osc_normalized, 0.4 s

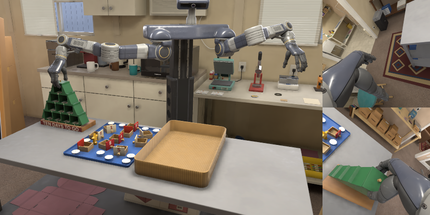R -5 -763 251, -11 10 -99, 73 -66 -15, 43, tips 15 12 124, 24 73 125, 6 66 124, -10 40 59, -21 40 54. L 366 471 336, 0 0 -100, -100 0 0, 96, tips 15 12 123, 21 -106 124, 4 -106 125, -13 -107 122, -28 -104 102. Base. Camera 1631 -737 629, -90 31 -32, 32 95 0

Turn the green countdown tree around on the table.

[-0.002, -0.004, 0.046, 0.030, 0.036, -0.002, 0.41, 0.000, 0.000, 0.000, 0.000, 0.000, 0.000, 0.000, 0.000, 0.000, 0.001, 0.008, -0.014, -0.003, 0.006, -0.007, 0.000, -0.003, 0.001, 0.000, 0.000, 0.000, -1.00, 0.000, 0.000, 0.000, 0.000, 0.000, 0.000, 0.000, 0.000, 0.000, 0.000, 0.000, 0.000, 0.000, 0.000, 0.000, 0.000, 0.000, 0.000]
